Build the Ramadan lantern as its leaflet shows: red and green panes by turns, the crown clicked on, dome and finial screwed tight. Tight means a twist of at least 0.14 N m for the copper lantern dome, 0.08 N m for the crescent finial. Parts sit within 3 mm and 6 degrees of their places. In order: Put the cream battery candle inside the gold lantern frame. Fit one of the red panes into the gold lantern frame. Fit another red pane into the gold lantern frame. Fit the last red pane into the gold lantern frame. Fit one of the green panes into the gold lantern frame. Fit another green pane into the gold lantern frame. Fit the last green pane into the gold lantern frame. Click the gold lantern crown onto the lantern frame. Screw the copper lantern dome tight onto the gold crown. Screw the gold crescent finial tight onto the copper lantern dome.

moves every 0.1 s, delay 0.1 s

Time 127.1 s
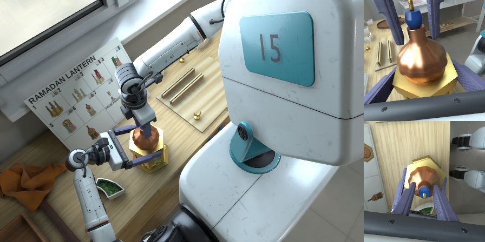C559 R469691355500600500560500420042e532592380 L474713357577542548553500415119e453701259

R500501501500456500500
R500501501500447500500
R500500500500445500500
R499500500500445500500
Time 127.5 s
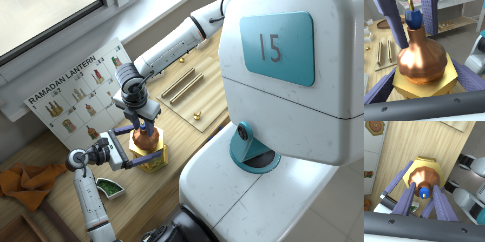C559 R469691355500600500593500463042e532596385 L474713357577542548553500415119e453701259

R499501500500445500500
R499500501500445500500
R500498501500449500500
R500486500500469500500
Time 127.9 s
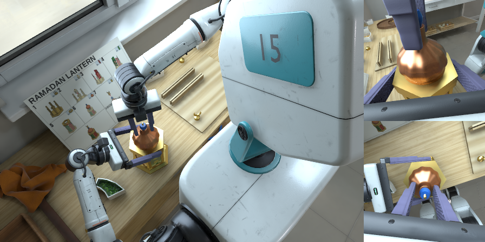C559 R469691355500600500590500544042e532603390 L474713357577542548553500415119e453701259

R500472500500489500500
R500458501
R503455503500498500497
R512471511499492500500
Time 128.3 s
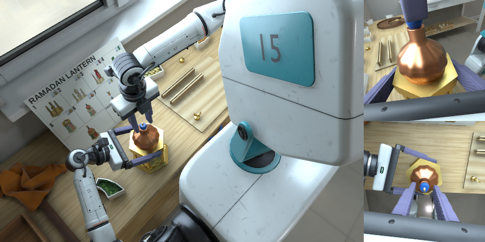C559 R469679355500600501574500568042e534600390 L474713357577542548553500415119e453701259

R522494520499486500504e523497518
R527513525500483499500
R528523526500482499500
R528527526500481499500
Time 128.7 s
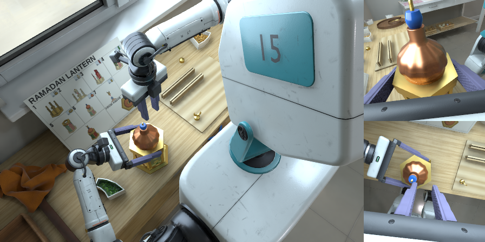C559 R478674362500600500560500580036e544598397 L474713357577542548553500415119e453702259

R529527526500481500495
R528526525500482500500
R528526526500482499497
R528526526500482499500
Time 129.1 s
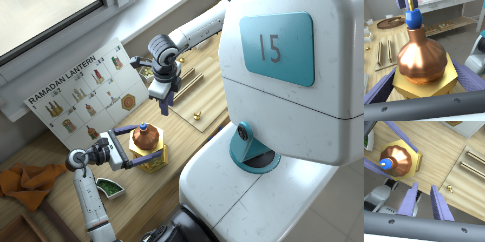C559 R490686374499600500535500594031e556605408 L474713357577542548553500415119e453702259

R528526526500482500497e531514515
R529526525500481500500
R528526525500481500497
R528527526501482499500
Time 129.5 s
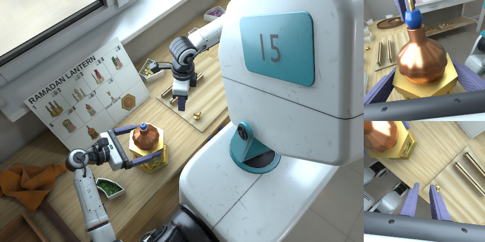C559 R504698386499600500503500600022e573615417 L474713357577542548553500415119e453701259

R528529525501482499500
R524536522500484500500
R520542518500487500500
R512540512500492500500e507517503
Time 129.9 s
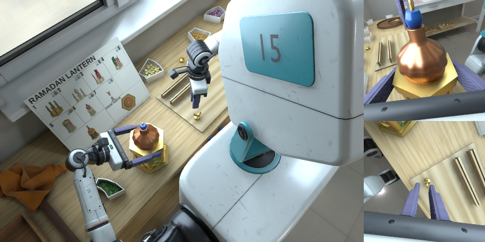C559 R514710395500600500481500598022e582621419 L474713357577542548553500415119e453701259

R505533505500497500503e498511502
R501519502501499500500
hold
R500500500500500500495
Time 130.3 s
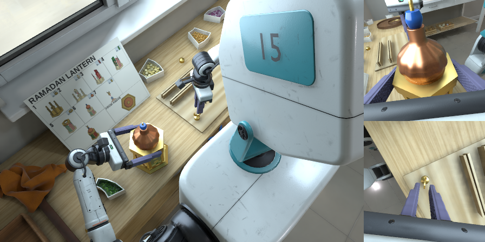C559 R518724399500600500473500596025e583627420 L474713357577542548553500415119e454701259

hold
hold
R499500500500500500505
hold
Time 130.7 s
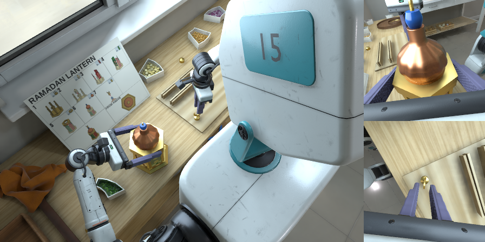C559 R518724399500600500473500596023e584627420 L474713357577542548553500415119e454701259

hold
hold
R500508500
R500515500500499500500
R499520500
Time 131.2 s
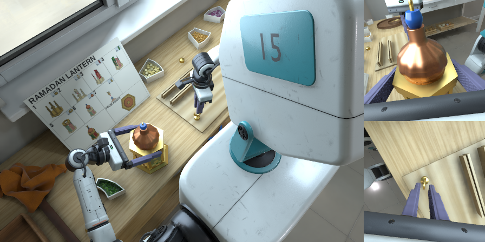C559 R518726398500600500473500596020e583628420 L474713357577542548553500415119e454701259

R499521501500499500500
R500520501
R500517500
R499510500
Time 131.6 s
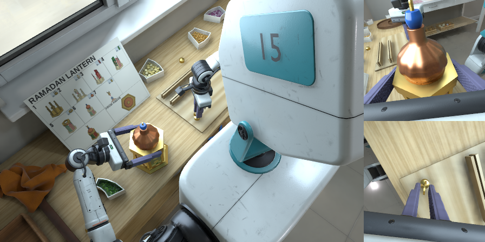C559 R518734398500600500471500596020e581632421 L474713357577542548553500415119e454701259

hold
hold
R500500501500500500480
hold
hold
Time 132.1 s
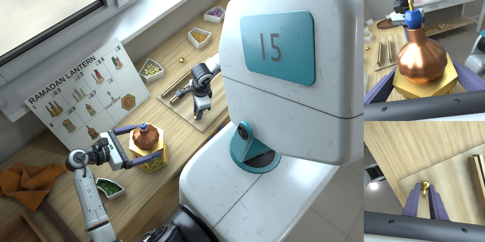C559 R518737398500600500471500596020e580633421 L474713357577542548553500415119e454701259

hold
hold
hold
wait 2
R500489500
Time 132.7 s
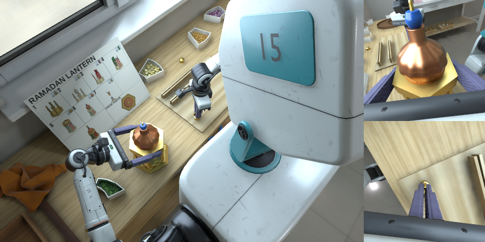C559 R518737399500600500471500596005e580633421 L474713357577542548553500415119e454701259

R500477500
R500466500
R499461500e510480498
R499464500e506480497
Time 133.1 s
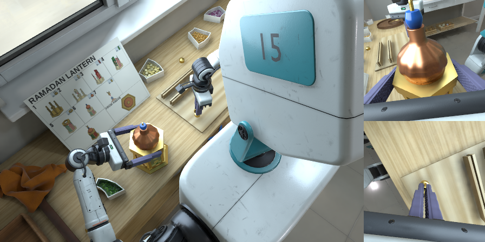C559 R518728399499600500471500596005e583629421 L474713357577542548553500415119e454701259

R500472500
R500485500
R500496500
hold
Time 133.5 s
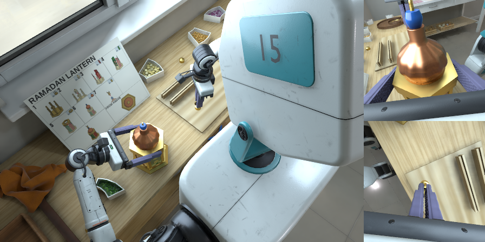C559 R518716398500600500471500596005e585623420 L474713357577542548553500415119e453702259

hold
R497488499500495500500
R494474496500489500500
R486468488500485500500
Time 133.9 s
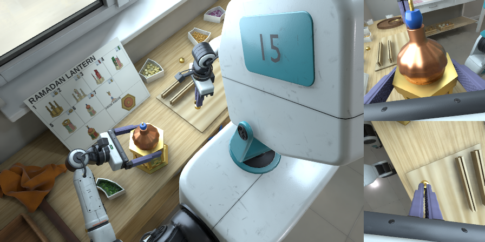C559 R517712398500600500466500594005e585623419 L474713357577542548553500415119e453702259

R478469481500483500500
R473470477500481499500
R471471475500481499500
R471471474499482500500e467483490
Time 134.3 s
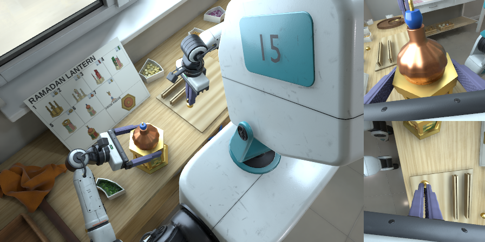C559 R507698389500600501442500582005e577616418 L474713357577542548553500415119e453702259

R470471474499482501500
R470471474500482501500
R470472474500482500500
R470472474500482500500
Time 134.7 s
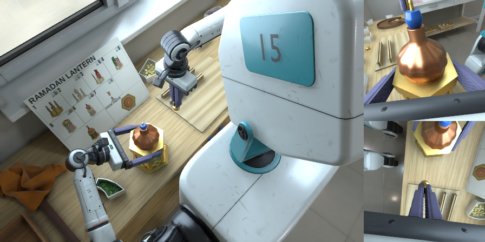C559 R495685378500600500422500563005e563610413 L474713357577542548553500415119e453701259

R470471474500481500500
R471471474500481500500
R471472475500482500500e471489477
R470472475500482501500e472489475
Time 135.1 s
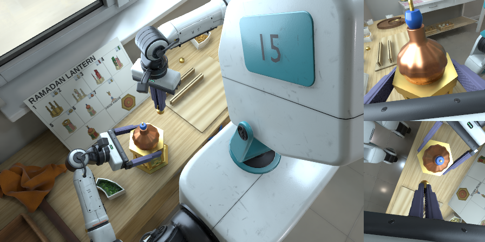C559 R482672366501600500408500538005e548605404 L474713357577542548553500415119e453701259

R471474475499483501500e473492475
R477488480500486500500
R484502487500490500500
R491506494
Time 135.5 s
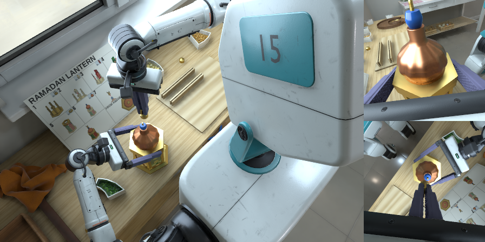C559 R471665356501600500401501516005e537602394 L474713357577542548553500415119e453702259

hold
R500500500500500501500
hold
hold
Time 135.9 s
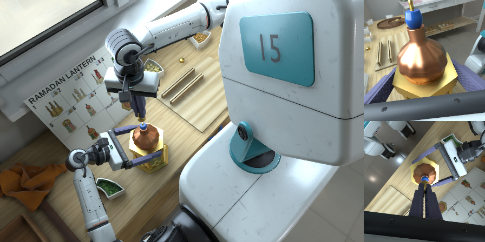C559 R470666355500600500401500513005e535603393 L474713357577542548553500415119e453702259

R499508502
R498516502
R498516502
R499513501
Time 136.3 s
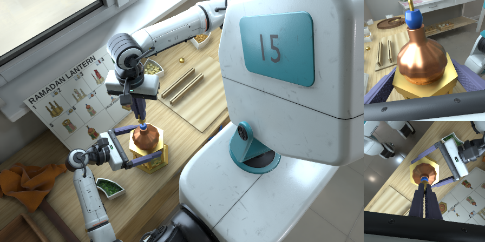C559 R469670355500600500401500513005e534604393 L474713357577542548553500415119e453702259

R500511500
R500509500
R499505500
hold
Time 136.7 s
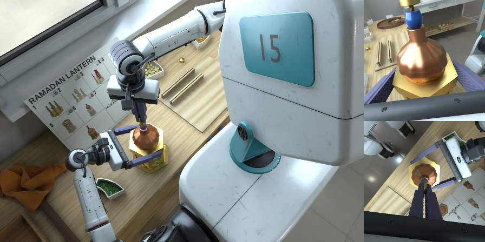C559 R469674355500600500401500513005e534607394 L474713357577542548553500415119e453702259

hold
hold
R500503501
R500505501500504500500
R500504501500522500500
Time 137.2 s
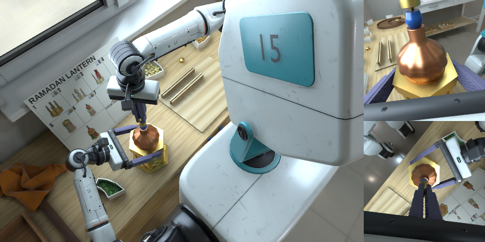C559 R469674355500600500401500513005e534607394 L474713357577542548553500415119e453702259

R500503501500541499500
R500503501500551499500e502489495
R500504501500553500500
R500504501500553500500
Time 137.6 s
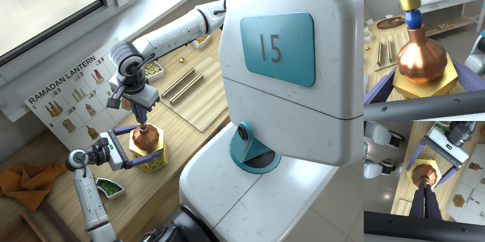C559 R470675355500600500420500560004e534604393 L474713357577542548553500415119e453701259

R500504501500553500500
R499504500500553500500e503486491
R499504500500553500500
R499504501500553500500
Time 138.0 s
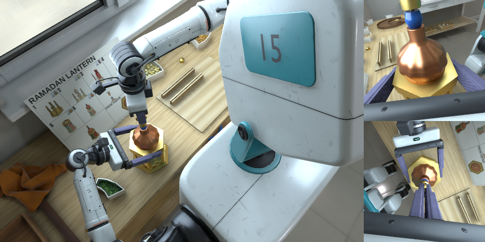C559 R470675355500600500487500599004e535599390 L474713357577542548553500415119e453701259

R499504501500552500500
R499504501500552500500
R499504501500553500500
R499504501500553500500e501485485
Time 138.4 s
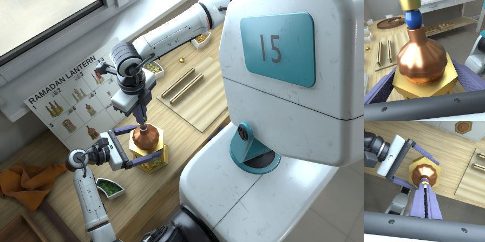C559 R470675355500600500561500579004e536593386 L474713357577542548553500415119e453702259

R499504501500553500500
R499504501500553500500 L500505499
R499504501500549500540
R499504501500531500500
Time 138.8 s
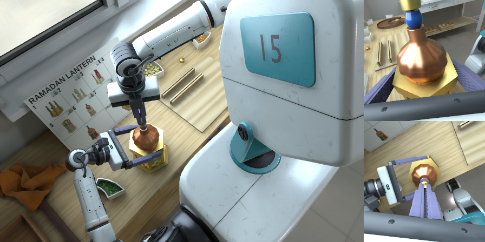C559 R469675354500600500599500512004e537587380 L474713357577542548553500415119e453702259

hold
R500504501500502499500
hold
hold
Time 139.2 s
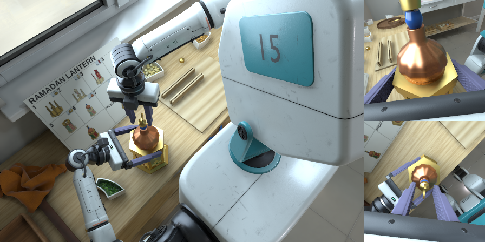C559 R469676355500600500599500485044e537586377 L474713357577542548553500415119e453702259

R499500501500497500500
R499500501500480500500
R500500500500462500500
R500500500500454501500
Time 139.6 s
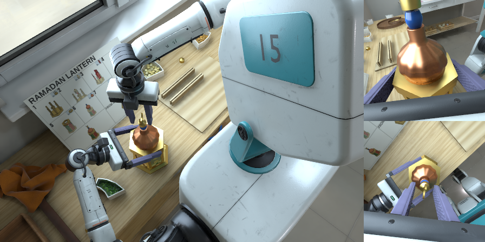C559 R469676355500600500600500506044e537588380 L474713357577542548553500415119e453702259

R500500501500453500500
R499500500500452500500
R499500500500452500500e498511510
R500501500500453500500
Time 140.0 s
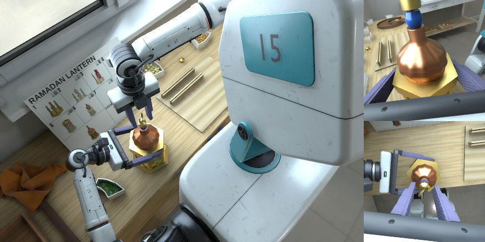C559 R469675355500600500577500563044e536592385 L474713357577542548553500415119e453702259

R500501500500453500500
R500500501500453500500
R499500501500452500500
R499501500500452500500e498510506
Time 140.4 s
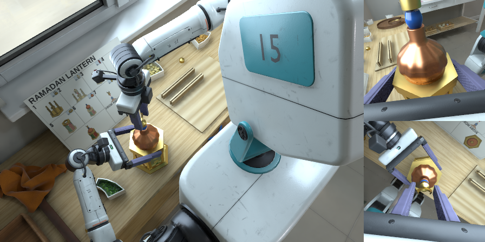C559 R469675355500600500507500600044e535599390 L474713357577542548553500415119e453702259

R500500500500453500500
R500500500500453500500
R500500501500456499500
R499501501500472499500
